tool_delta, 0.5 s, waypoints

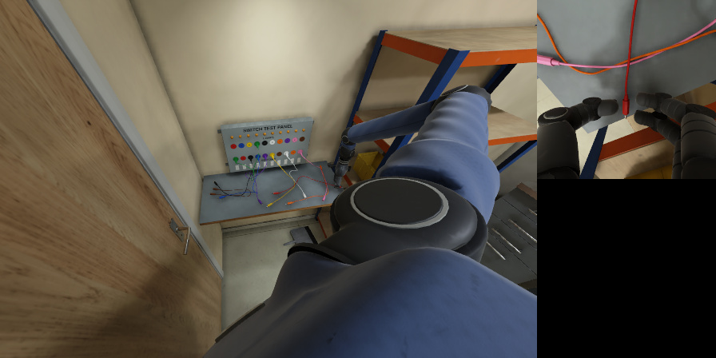R 445 876 786, 5 100 -3, 36 1 93, 23, tips 0 -23 158, 15 22 160, -15 23 160. Base. Head -44 46. Camera 909, 0 73 69, 100 0 0

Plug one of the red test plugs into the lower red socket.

R501500525500500498501t500499500i500501500m500500500 B500500500
